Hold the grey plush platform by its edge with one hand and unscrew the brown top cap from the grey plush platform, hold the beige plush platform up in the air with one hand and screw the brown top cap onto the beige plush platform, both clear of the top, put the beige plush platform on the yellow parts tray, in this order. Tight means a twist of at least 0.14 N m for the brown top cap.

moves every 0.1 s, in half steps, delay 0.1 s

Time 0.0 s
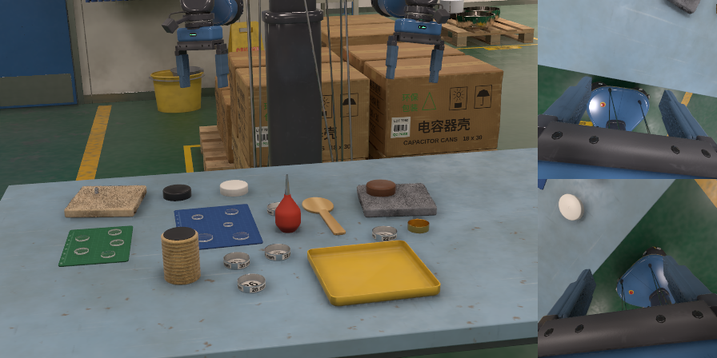C519 R458593683503599488414508550094e467558766 L575593683488598482403485482094e575557770

hold
R500500500501526497500 L500500500503472505500
R500500500503568492500 L500500500509428513500
R500498500504592489500 L501500502512402519500
R500498500503598487500 L500498500512396519500
R500500500501598488500 L500498500513396518500
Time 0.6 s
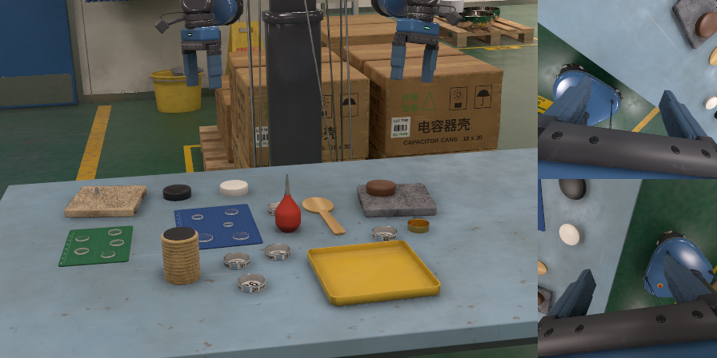C519 R458593683503599488451511587094e467558765 L575593683488598482430479432094e575557771

R499500503504598489500 L500500500514396520500
R500500500504598489500 L500500500513396521500
R500500500503598487500 L500500500512394519500
R500500500503598487500 L501500502513394518500
R500498500504598489500 L500498500513396521500
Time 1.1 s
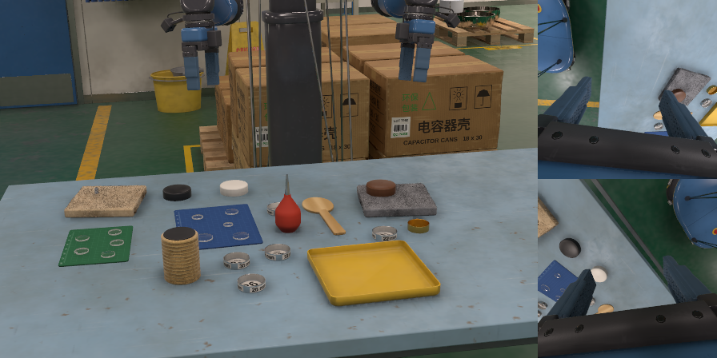C519 R458593683503599488534510593094e467558766 L575593683488598482515484402094e575557770

R511498499502576490500 L500498500513396521500
R530498496498544492500 L500500500513396521500
R548496494498528492500 L500500500512396519500
R565494492497528490500 L501500502513396518461
R576492491497532490500 L504496498510422520500
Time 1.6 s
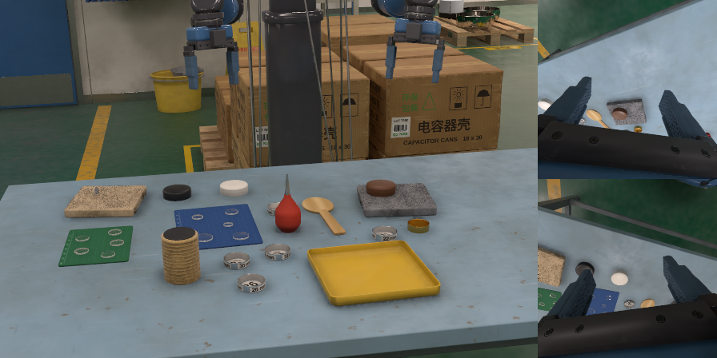C519 R465593682505599486584503554094e467558766 L575593683488598482595506470094e575557771

R580492489498534487500 L509492491504464521500
R580492489498534487500 L518486487501488524500
R580494489498534487500 L524482481500494531500
R580494489498534487500 L529478477499494534500
R580494489499534485500 L529476478500494536500
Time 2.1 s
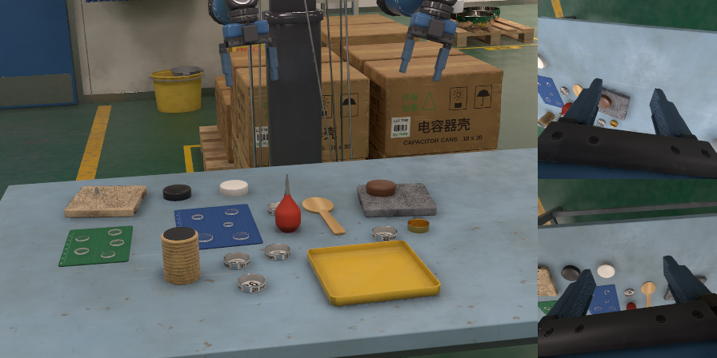C519 R488591679510598482597494524094e468558765 L579590679470593480595530498060e578556767

R578492490499532485500 L529476478500494536500
R578492490500532487500 L529476478502494535500
R577492488500534487500 L528476479502494535500
R577494488501534484500 L528474479502494535500
R580492489501534484500 L529474478505494536500
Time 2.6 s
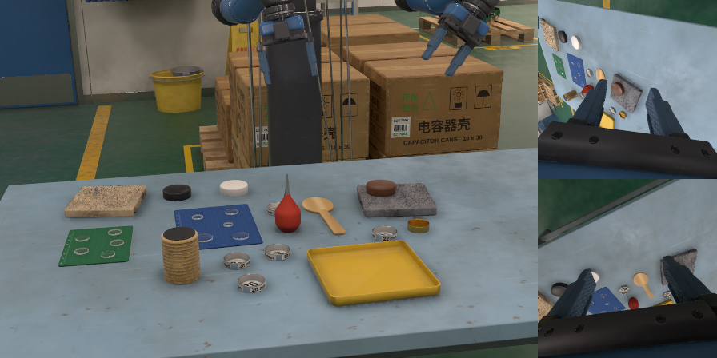C519 R509589676516596477598482491094e471558760 L588583673441578479579561504055e587552758

R578492490501532484500 L529474478505496536500
R578492490501532484500 L529474481505498536500
R578494490504532485500 L529476481505498533500
R578492490503532483500 L525480483505498527500
R578492490503532483500 L517484489503498519500
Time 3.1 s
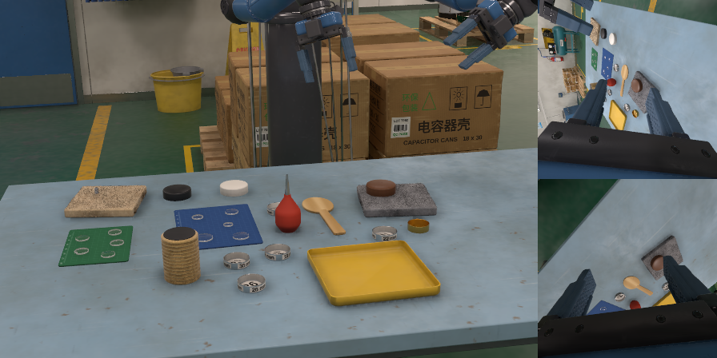C519 R529587673521594474588470464094e478556754 L595577668421557480557582509055e599545748

R578492490503532483500 L508490494503498510500
R578492490504532482500 L504496498502500504500
R574492492504530482500
R572492491504530485500
R558494491504524487500
